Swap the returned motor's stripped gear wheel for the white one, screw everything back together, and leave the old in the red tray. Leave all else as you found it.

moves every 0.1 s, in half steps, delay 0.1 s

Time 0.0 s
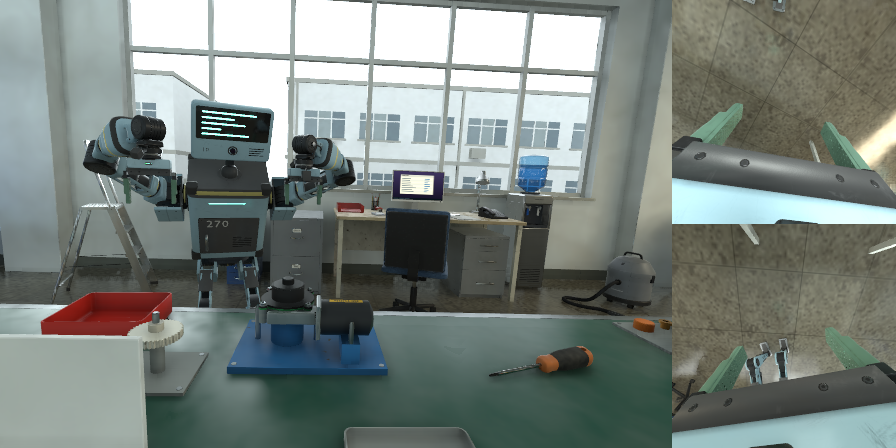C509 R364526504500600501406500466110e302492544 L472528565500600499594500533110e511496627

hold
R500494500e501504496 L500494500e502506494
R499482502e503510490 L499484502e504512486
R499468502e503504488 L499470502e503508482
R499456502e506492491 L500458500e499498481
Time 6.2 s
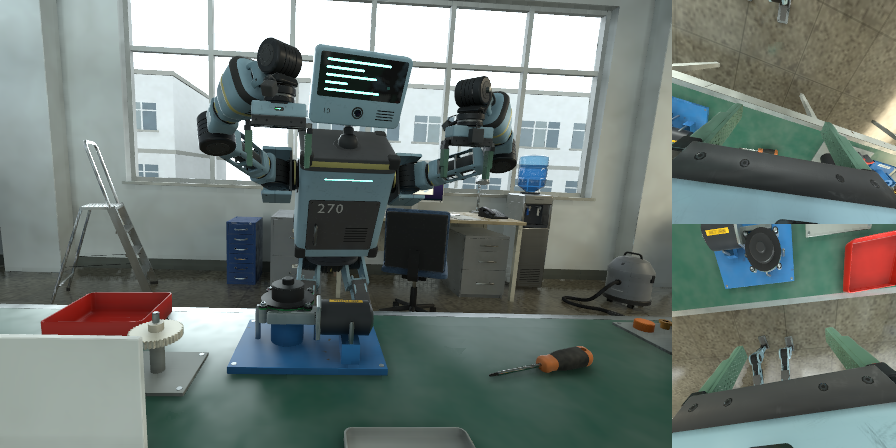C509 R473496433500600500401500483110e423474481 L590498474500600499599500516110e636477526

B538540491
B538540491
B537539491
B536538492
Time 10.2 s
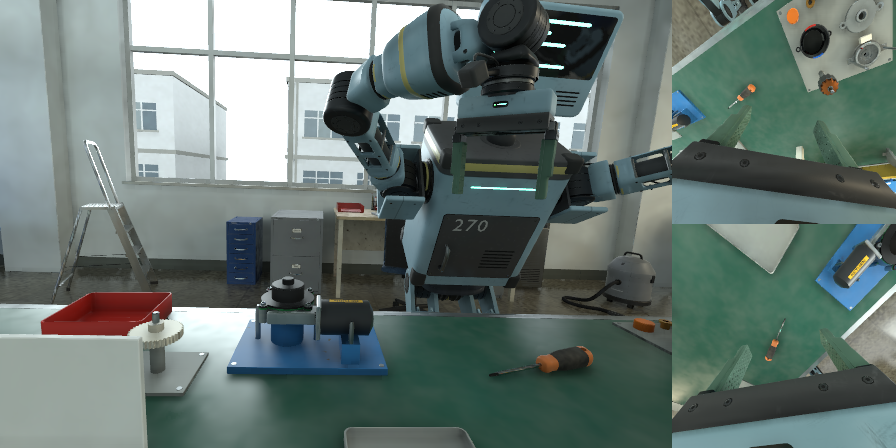C509 R559505366501600500428500570096e508463423 L660495389481598491574508433087e728474434

R535538516501604498495e506494500 L446486508461592513492e502522492
R535540516502604499500e509494498 L446488508458588512500e500522494
R533540515502604499495e511492497 L446488508454588510491e498524493
R533540515502606499500e513490499 L446486508450586509500e498524491
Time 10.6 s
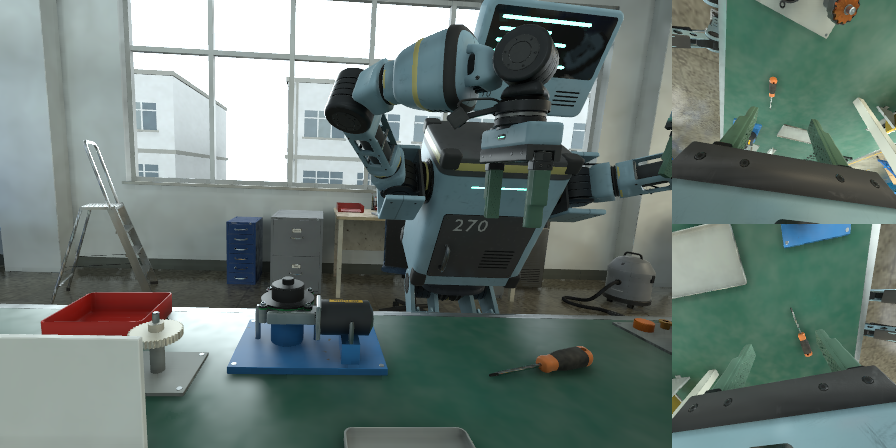C509 R567514369501600501499499600085e510462422 L648492391463592484514489402070e728478433

R535540516502608499494e517488498 L444486510445586506492e497524489
R535542516502608499500e519488497 L444484510439584504500e494526490
R533542515502608499495e523488498 L444484510437582504495e495526486
R533544515502610499500e528486497 L450488509439572503500
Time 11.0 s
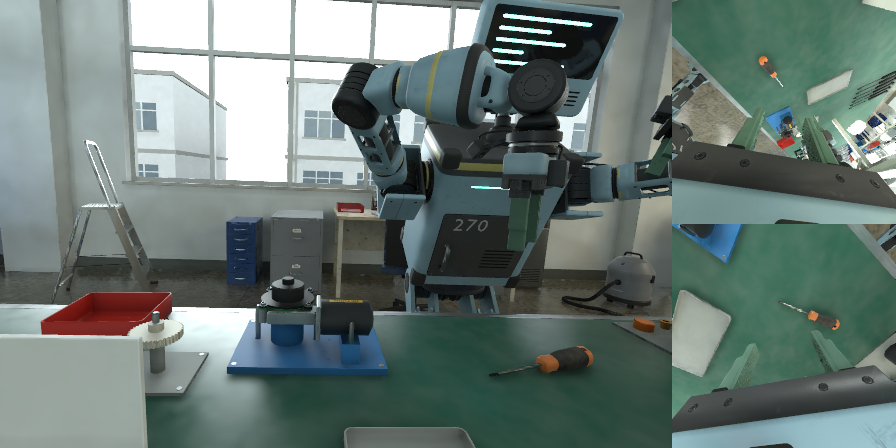C509 R575524373503600501578497563069e515459422 L635488394444580477451446432048e727485430

R536544514502610499495e530486496 L461488508448556501500
R535546516504610499500e535486495 L476490506465534501500
R535550516505610497494e538486496 L489498501485514500500
R535550516504610499500e543486495
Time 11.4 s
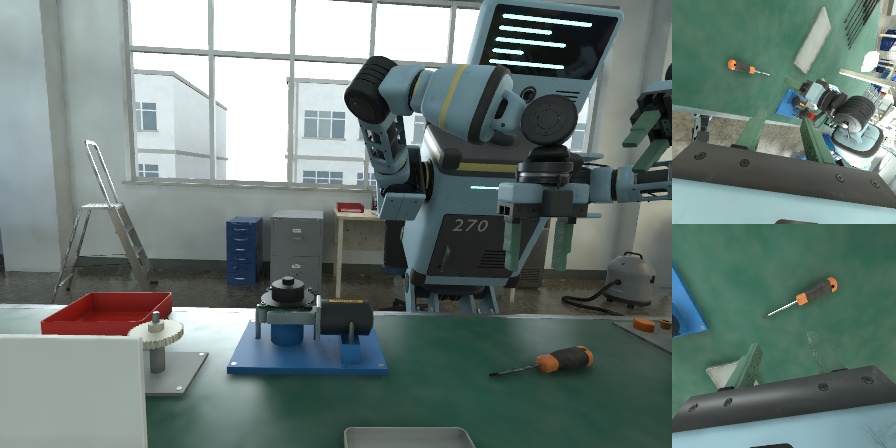C509 R583535377504600501599497485058e523456421 L627486396435571474434430474048e726488428

R535554516504610499495e552488493
R535566516504608499500e558492493
R535578516504608499500
R528580512504586499500e550516482
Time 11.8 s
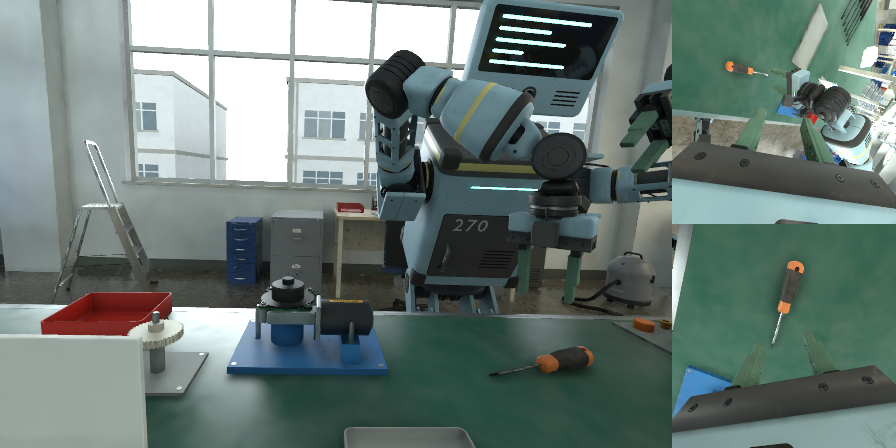C509 R590548380505600501556498417053e536454419 L627486395435571474434430474048e726488428

R515574506502552499500e522538473
R506554502501524498500e500538477
R502524501e497520489
R500504500500500500500
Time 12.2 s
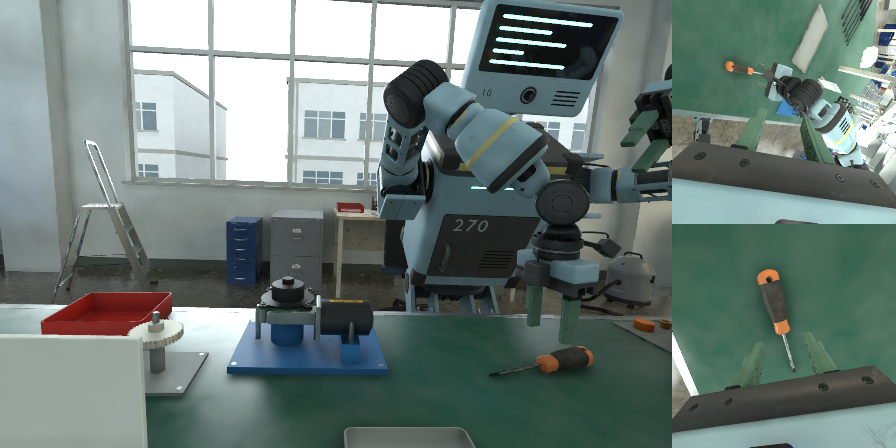C509 R594561381505600501525500403053e538460415 L627486395435571474434430474048e726488428

hold
hold
hold
hold
hold
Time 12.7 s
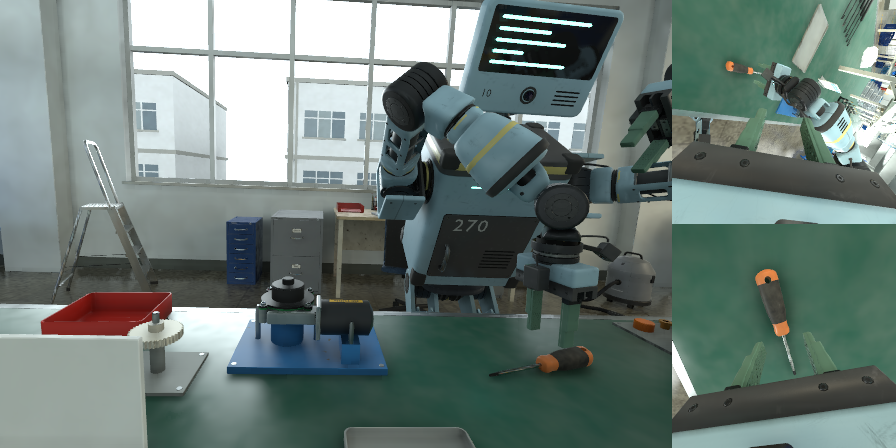C509 R594562381506600501525500403053e538461414 L627486395435571474434430474048e726488428

R505520505500498500491e500516492
R510540509500496500489e501536482
R509552506e500548477
R505552503e499548479
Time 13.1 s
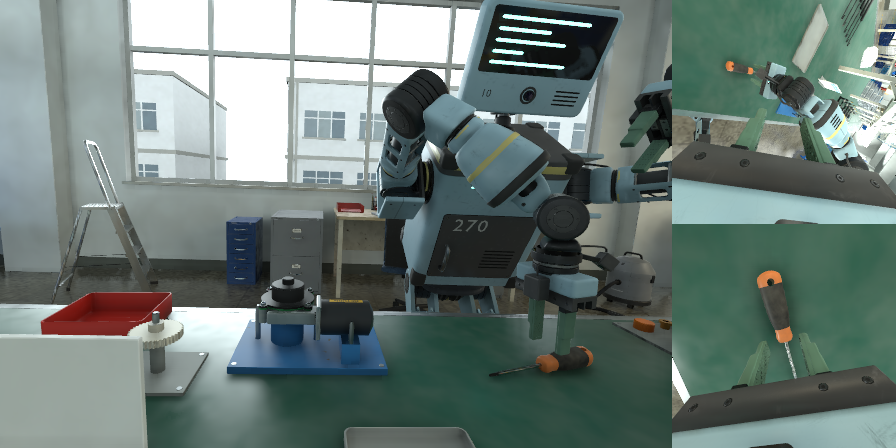C509 R595568383505600501526500404042e538464412 L627486396435571474434430474048e726488428

R501544502500500500500e496540484
R500530500e497530489
R500516500e497514495
Re499508498
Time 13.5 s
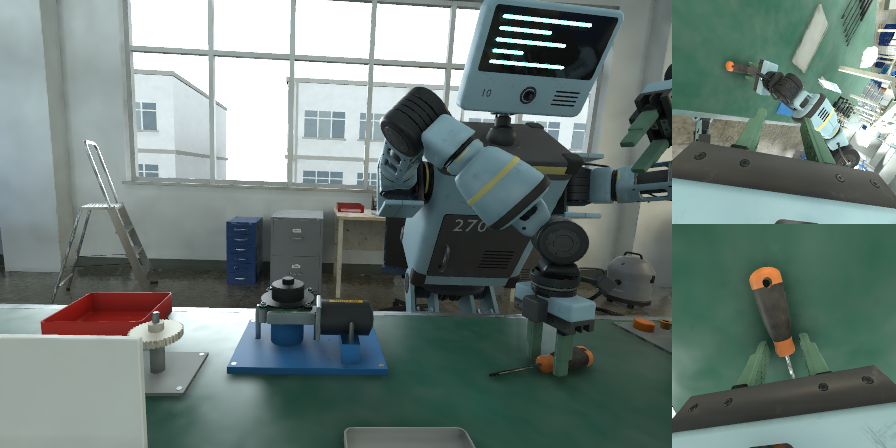C509 R595576383505600501526500404042e537473409 L627486395435571474434430474048e726488428

hold
hold
R500498500
hold
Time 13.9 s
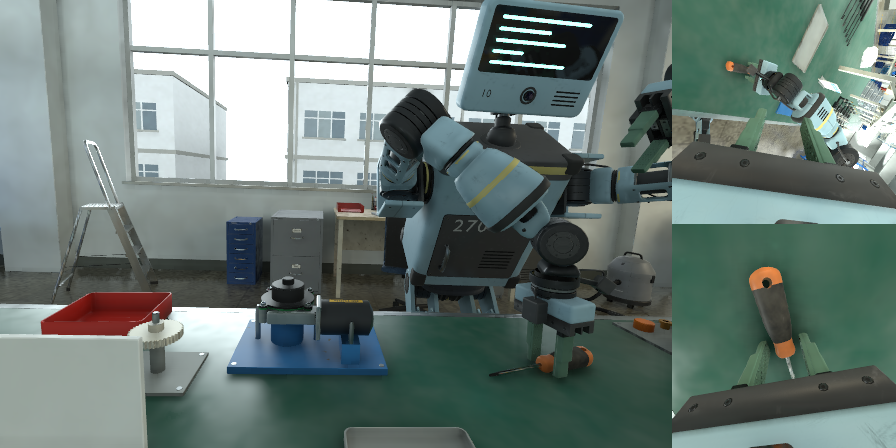C509 R595576383505600501526500404042e537474409 L627486395435571474434430474048e726488428

R500500500500500500460
R500500500500500500460
R500500500500500500462
hold
hold
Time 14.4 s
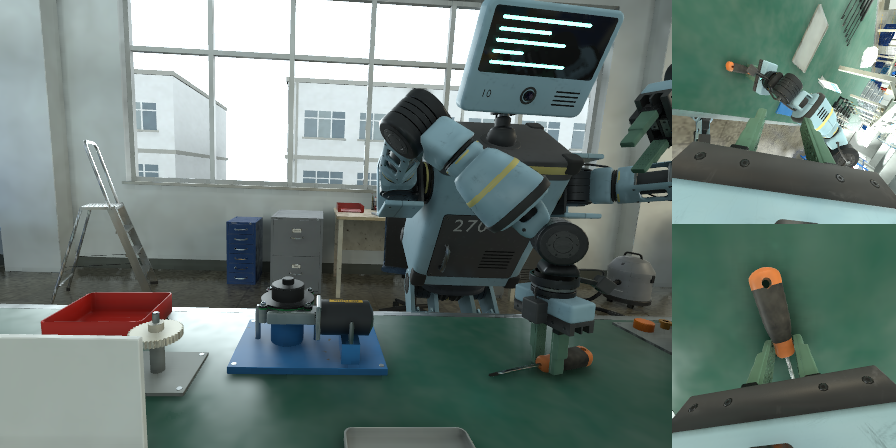C509 R595576383505600501526500404026e537474409 L627486395435571474434430474048e726488428

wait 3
R500470500
R500436500
R501410502503500497500e466466518
R501396502504498493500e447476519
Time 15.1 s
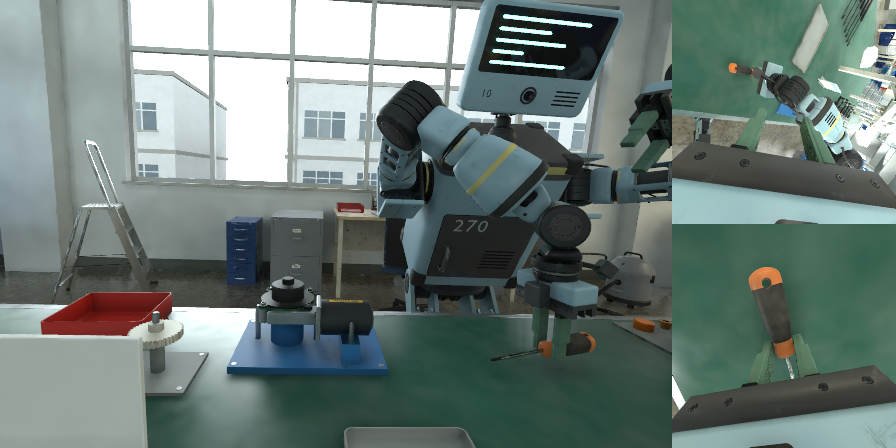C509 R595567383506600501526500404026e535470410 L627486395435571474434430474048e726488428

R500390500507496483500e436482522
R500392500512496472500e430492523
R502398501515494459500e420510522
R504406501518492449500 L496502499
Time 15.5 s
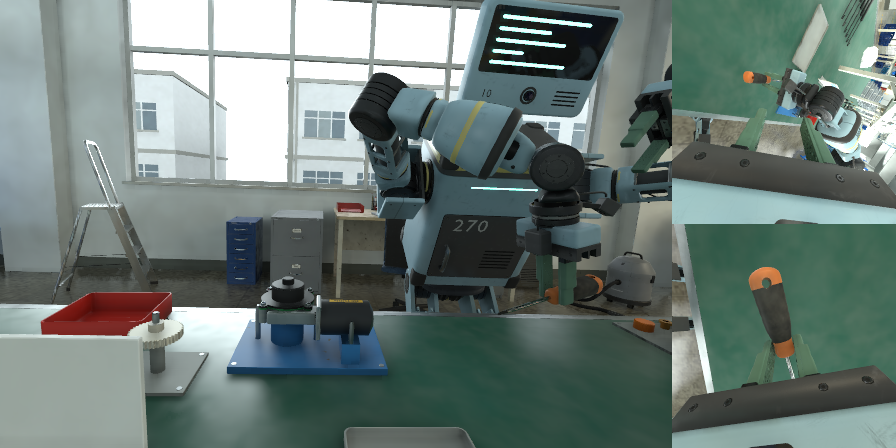C509 R596543383522597508529501404026e522466415 L627486395435571474434430474048e726488428

R502420501519492443500 L482520491
R502432499519492445500 L465540484
R501450498514494454500 L450558478
R500464500511496466500 L443566474
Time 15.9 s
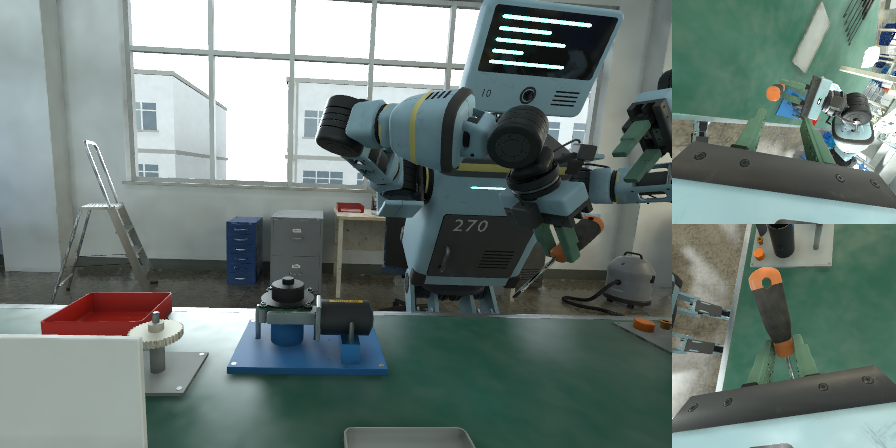C509 R596526383557579522535501406026e506475419 L622492393435571474434430474048e724490426

R500480500507498481500 L450558478
L463542484
R502500501 L482522491
hold
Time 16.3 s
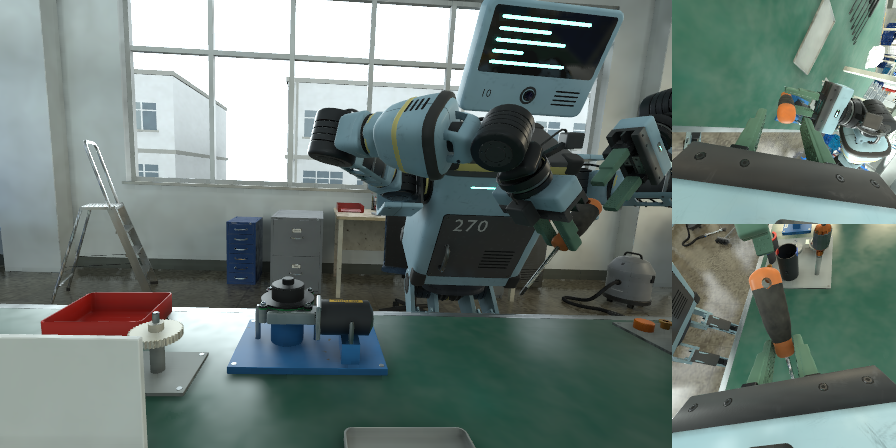C509 R596523383566571526536500407026e502480419 L612503389434571474434429474048e716495420

hold
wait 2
B500498500
B500495500
B501493500
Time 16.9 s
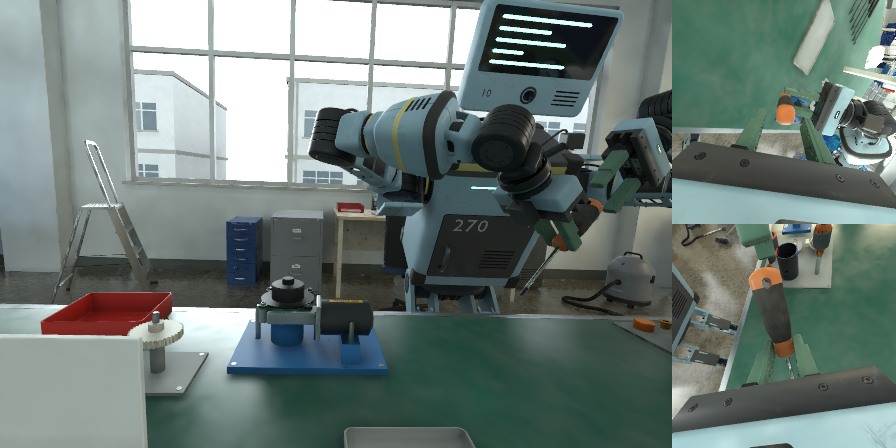C509 R596523383566571526536500407026e501480419 L612503389434571474434429474048e716495420

B501491500
B501488500
B500486501
B500484501
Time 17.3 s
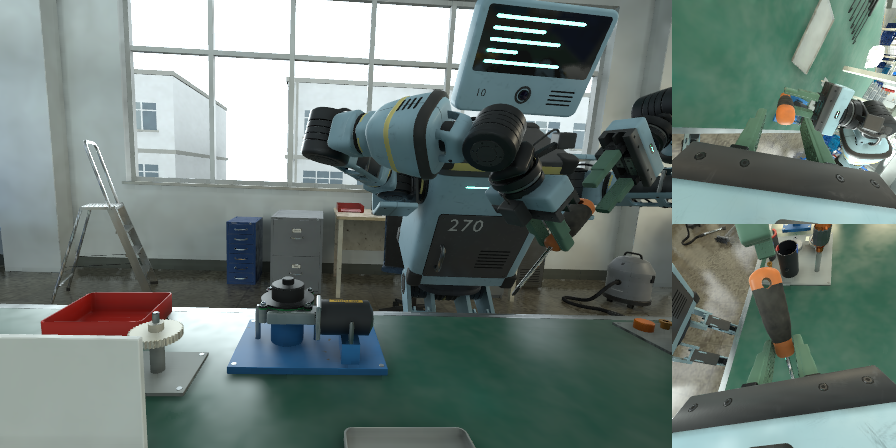C509 R591523382566571526536500407026e496480419 L607503388434571474434429474048e711495420

B501481501
R500500500 B501479500
B501477500
B501476501
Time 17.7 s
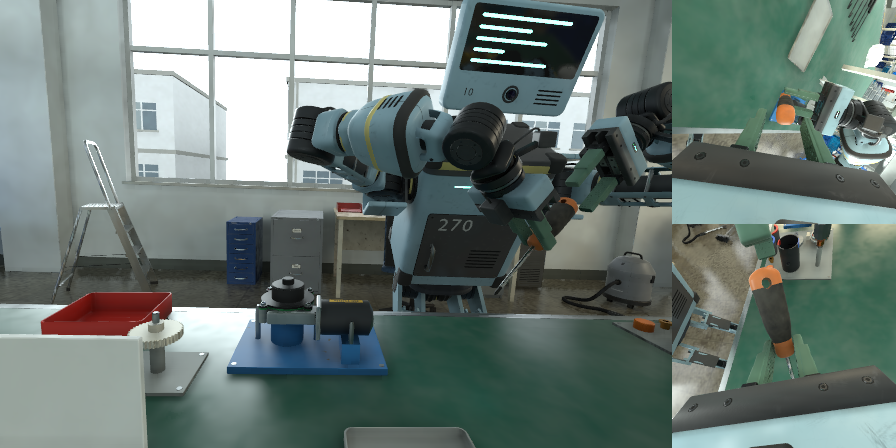C509 R584523382566571526537500407026e490480418 L600503388434571474434429474048e705495419

B501474501
B501472501
B501470501
B502468501
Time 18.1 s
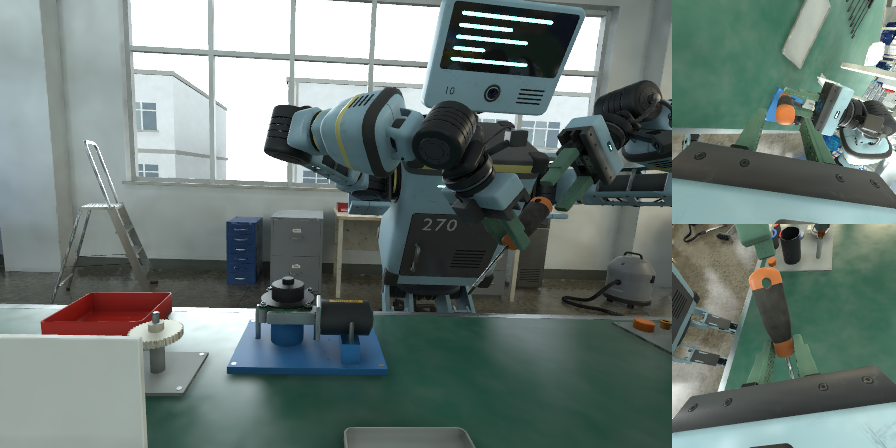C509 R573523381565571526537500407026e479480417 L589503387434571474434429474048e693495419

B502467500
B502466500
B501465501
B501464502
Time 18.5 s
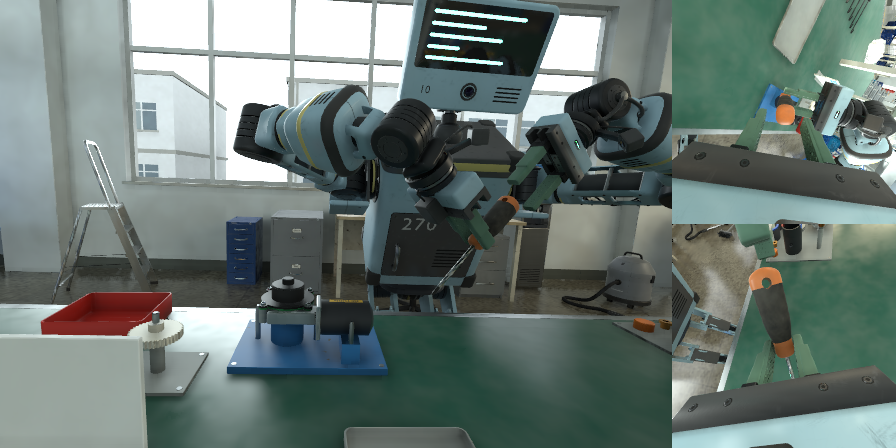C509 R557523380565571526537500407026e461480415 L573503386434571474434429474048e675495418

B502463501
B502462501
B502461501
B502460501
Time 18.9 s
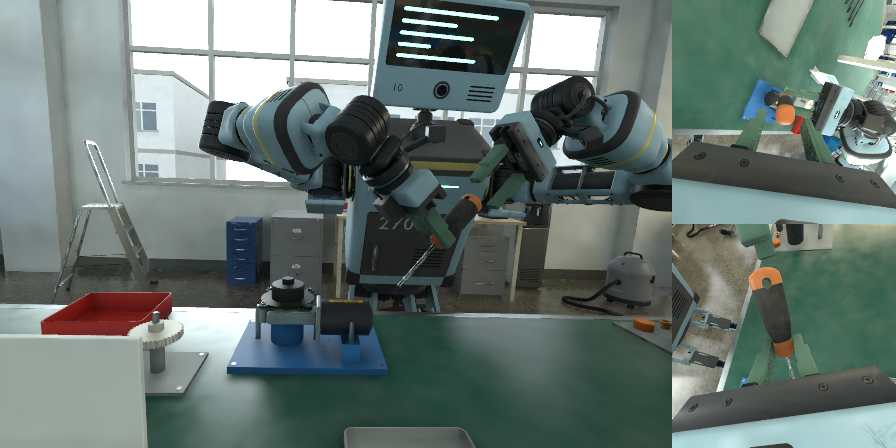C509 R543523379565571527537500407026e449480414 L559503385434571474434429474048e663495417

B501460501
B501460501
B502460501
B502460501
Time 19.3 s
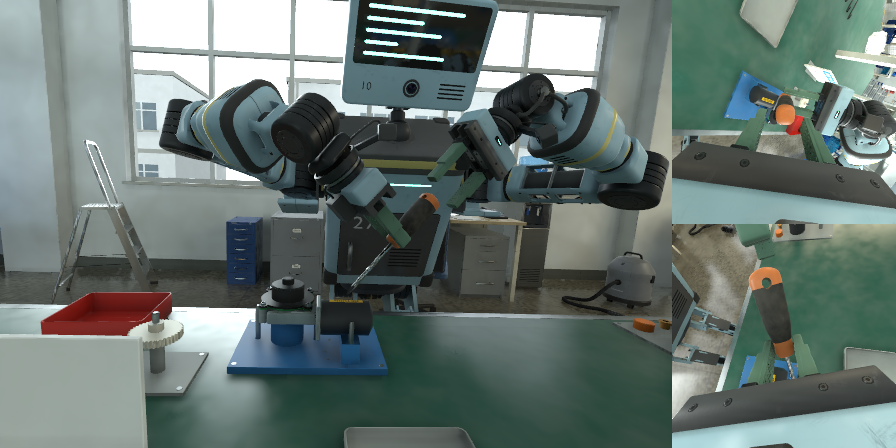C509 R526523378565571527538500407026e431480413 L542503384435571473434429473048e646495416

B502461501
B502461501
B502461501
B501462501
